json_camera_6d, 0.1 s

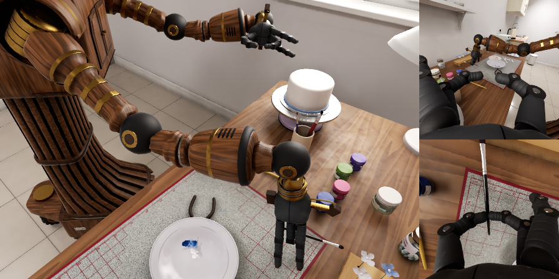R 208 228 674, 21 80 56, -39 59 -71, 0, tips 0 -12 129, 23 77 145, 0 6 131, -23 87 141. L 164 -296 885, -18 66 -73, -98 -12 13, 20, tips 0 20 129, 23 -103 129, 0 -18 131, -23 -103 129. Camera 668, 1 -74 -67
{"right": {"position": [0.208, 0.228, 0.674], "rotation": [0.896, 0.067, -0.439, -0.391, 0.590, -0.706], "gripper": 0.000, "thumb": [0.000, -0.012, 0.129], "index": [0.023, 0.077, 0.145], "middle": [0.000, 0.006, 0.131], "ring": [-0.023, 0.087, 0.141]}, "left": {"position": [0.164, -0.296, 0.885], "rotation": [0.003, -0.739, -0.674, -0.984, -0.120, 0.128], "gripper": 0.020, "thumb": [0.000, 0.020, 0.129], "index": [0.023, -0.103, 0.129], "middle": [0.000, -0.018, 0.131], "ring": [-0.023, -0.103, 0.129]}}

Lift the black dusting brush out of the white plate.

{"right": {"position": [0.206, 0.217, 0.677], "rotation": [0.896, 0.044, -0.443, -0.375, 0.608, -0.699], "gripper": 0.000, "thumb": [0.000, -0.008, 0.126], "index": [0.023, 0.078, 0.145], "middle": [0.000, -0.001, 0.127], "ring": [-0.023, 0.087, 0.141]}, "left": {"position": [0.164, -0.296, 0.885], "rotation": [0.002, -0.739, -0.674, -0.984, -0.120, 0.128], "gripper": 0.020, "thumb": [0.000, 0.019, 0.129], "index": [0.023, -0.103, 0.129], "middle": [0.000, -0.018, 0.131], "ring": [-0.023, -0.103, 0.129]}}
